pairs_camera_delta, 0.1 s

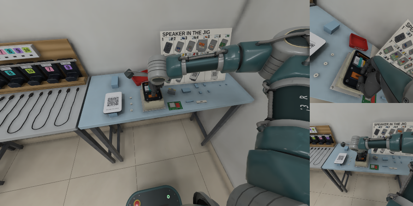R -8 -50 586, 0 69 73, -4 -72 69, 0, tips 17 35 107, 18 58 107, 7 43 75, -10 41 66, -21 39 59. Base. Camera 497, 0 -64 -77

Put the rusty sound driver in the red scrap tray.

position x=+0 y=+9 z=+13 rotation rx=-0.1 ry=+0.3 rz=+0.4 grip=+1 thumb thumb_x=+0 thumb_y=+0 thumb_z=+0 index index_x=+0 index_y=+0 index_z=+0 middle middle_x=+0 middle_y=+0 middle_z=+0 ring ring_x=+0 ring_y=+0 ring_z=+0 little little_x=+0 little_y=+0 little_z=+0 | base forward=+0 left=+0 turn_left=+0.0
